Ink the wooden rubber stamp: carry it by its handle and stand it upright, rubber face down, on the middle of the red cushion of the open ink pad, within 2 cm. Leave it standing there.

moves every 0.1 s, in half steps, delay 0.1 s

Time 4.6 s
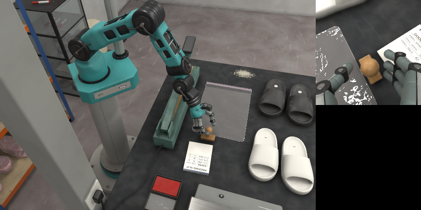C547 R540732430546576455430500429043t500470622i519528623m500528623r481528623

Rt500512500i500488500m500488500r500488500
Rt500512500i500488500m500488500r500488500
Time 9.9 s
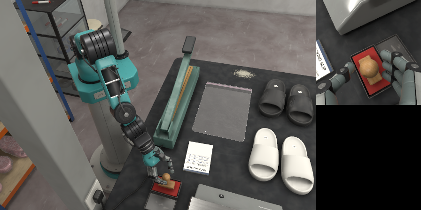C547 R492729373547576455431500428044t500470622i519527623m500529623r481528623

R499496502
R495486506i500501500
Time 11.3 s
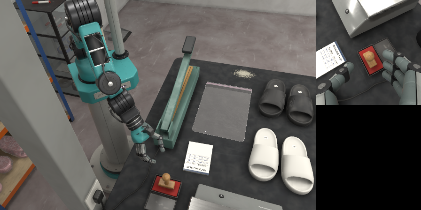C547 R484703380547576455431500428045t500470622i519529623m500530623r481529623

hold
hold
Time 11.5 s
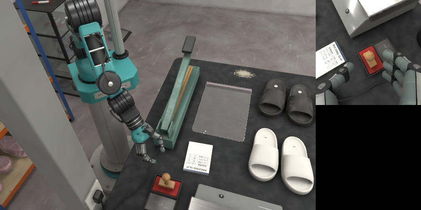C547 R484703380547576455431500428045t500470622i519529623m500530623r481529623

hold
hold
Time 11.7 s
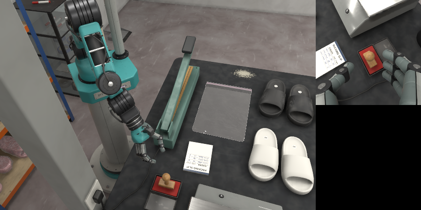C547 R484703380547576455431500428045t500470622i519529623m500530623r481529623

hold
hold
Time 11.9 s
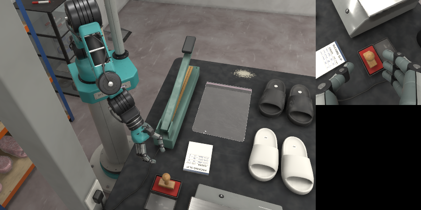C547 R484703380547576455431500428045t500470622i519529623m500530623r481529623

hold
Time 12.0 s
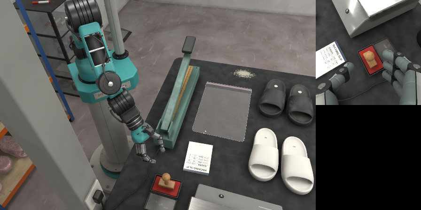C547 R484703380547576455431500428045t500470622i519529623m500530623r481529623

hold
hold
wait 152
done
